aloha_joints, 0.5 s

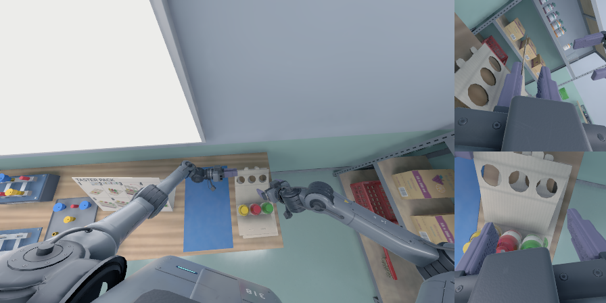R joints 54 53 -93 121 -45 -39 94, 367 -148 230, 28 25 -93, 67 -74 0, 94. L joints 18 9 -23 30 -69 37 14, 418 25 134, 34 -94 0, -63 -23 74, 24. Torso joints 683. Base. Head 15 69. Camera 214 15 970, 35 10 -93, 27 -96 0
[0.311, 0.163, -0.402, 0.519, -1.200, 0.650, 0.239, 0.25, 0.943, 0.931, -1.615, 2.109, -0.786, -0.677, 1.643, 1.00, 0.683, 0.000, 0.000, 0.000, 0.269, 1.201]

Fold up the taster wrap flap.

[0.297, 0.165, -0.391, 0.542, -1.198, 0.640, 0.224, 0.00, 0.936, 0.932, -1.616, 2.118, -0.774, -0.697, 1.648, 0.57, 0.683, 0.000, 0.000, 0.000, 0.271, 1.200]
